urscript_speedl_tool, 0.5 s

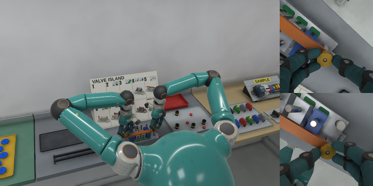R 147 890 961, 0 100 0, 55 0 83, 16, tips 0 -17 145, 12 16 147, -12 16 147. L -18 891 900, 0 100 0, -54 0 -84, 16, tips 0 17 145, 12 -17 146, -12 -16 146. Base. Camera 982, 4 57 82, 100 -7 0

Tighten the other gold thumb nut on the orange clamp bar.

speedl(in_tool([0.000, 0.001, -0.009, 0.00, 0.00, 0.01]), a=5) # right
rq_move(250) # right
set_thumb([0.000, -0.025, 0.011]) # right
set_index([0.000, 0.021, 0.008]) # right
set_middle([0.000, 0.023, 0.009]) # right
speedl(in_tool([-0.001, 0.001, -0.011, 0.00, 0.00, 0.02]), a=5) # left
rq_move(250) # left
set_thumb([0.000, 0.028, 0.012]) # left
set_index([0.000, -0.020, 0.007]) # left
set_middle([0.000, -0.021, 0.008]) # left
set_base([0.000, 0.000, 0.000])
